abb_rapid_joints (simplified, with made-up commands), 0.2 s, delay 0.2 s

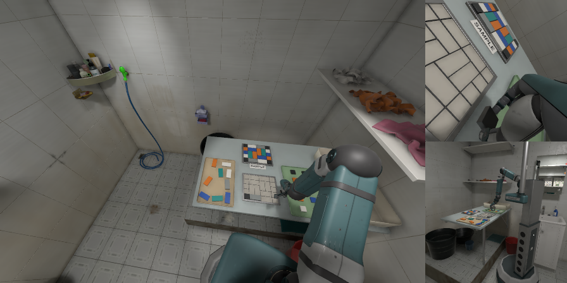R joints -1 55 118 -27 -26, 537 10 921, -1 -26 -97, 92 37 -10, 17, tips 15 25 124, 15 68 125, 7 44 67. Torso joints 840. Base. Camera 8 213 1790, 58 34 -74, 50 -86 0
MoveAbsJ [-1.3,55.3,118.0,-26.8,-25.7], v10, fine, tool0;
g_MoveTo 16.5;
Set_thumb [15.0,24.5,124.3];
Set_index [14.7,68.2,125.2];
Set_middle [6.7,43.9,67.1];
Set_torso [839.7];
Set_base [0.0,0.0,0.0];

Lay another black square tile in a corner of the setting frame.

MoveAbsJ [-4.4,56.2,121.9,-26.8,-22.5], v100, fine, tool0;
g_MoveTo 1.3;
Set_thumb [15.0,32.0,123.4];
Set_index [15.8,62.4,124.1];
Set_middle [6.7,44.0,66.1];
